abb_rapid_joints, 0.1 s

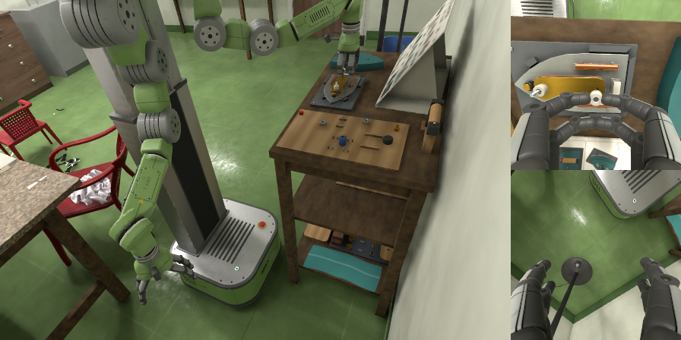R joints 68 -34 38 78 150 99 29, 176 -429 690, 0 0 -100, 60 80 0, 126, tips 18 -74 147, 18 74 147, -18 74 147, -18 -74 147. L joints 35 -11 72 48 126 140 1, 435 447 924, 0 1 -100, -1 100 1, 11, tips 18 13 130, 18 -14 130, -18 -6 130, -18 6 130. Torso joints 738. Base. Camera 692 -651 1483, -42 61 -67, 88 45 -14
T_ROB_R: MoveAbsJ [67.8,-34.0,38.0,78.0,149.9,98.5,29.2], vmax, fine, tool0;
T_ROB_R: g_MoveTo 126.1;
T_ROB_R: Set_thumb [18.4,-73.9,146.7];
T_ROB_R: Set_index [18.4,73.7,146.7];
T_ROB_R: Set_middle [-18.4,73.7,146.7];
T_ROB_R: Set_ring [-18.4,-73.7,146.7];
T_ROB_L: MoveAbsJ [35.0,-11.2,72.2,48.1,125.8,139.9,1.5], vmax, fine, tool0;
T_ROB_L: g_MoveTo 11.2;
T_ROB_L: Set_thumb [18.0,13.2,130.2];
T_ROB_L: Set_index [18.4,-13.9,130.2];
T_ROB_L: Set_middle [-18.4,-5.9,129.6];
T_ROB_L: Set_ring [-18.4,5.7,129.7];
Set_torso [738.2];
Set_base [0.0,0.0,0.0];

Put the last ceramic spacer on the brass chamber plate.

T_ROB_R: Set_thumb [18.4,-73.8,146.7];
T_ROB_R: Set_index [18.4,73.6,146.7];
T_ROB_R: Set_middle [-18.4,73.6,146.7];
T_ROB_R: Set_ring [-18.4,-73.6,146.7];
T_ROB_L: MoveAbsJ [35.0,-11.1,71.0,48.7,126.6,138.9,2.3], vmax, fine, tool0;
T_ROB_L: g_MoveTo 0.0;
T_ROB_L: Set_thumb [18.1,5.7,125.7];
T_ROB_L: Set_index [18.4,-1.3,123.9];
T_ROB_L: Set_middle [-18.4,4.1,123.0];
T_ROB_L: Set_ring [-18.4,-4.5,123.1];
